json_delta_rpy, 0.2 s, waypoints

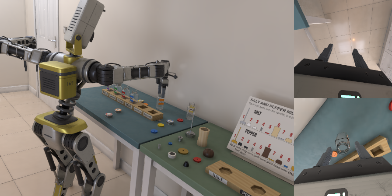R 577 -292 109, 0 0 -100, -71 -70 0, 72. L 215 594 163, 0 0 -100, -74 67 0, 63. Base. Camera -984 -1035 644, 83 45 -32, 50 -86 10

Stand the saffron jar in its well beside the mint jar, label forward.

{"right": {"position": {"x": 0.1, "y": 0.5, "z": -32.8}, "rotation": {"roll": 0.0, "pitch": 0.0, "yaw": 0.1}}}
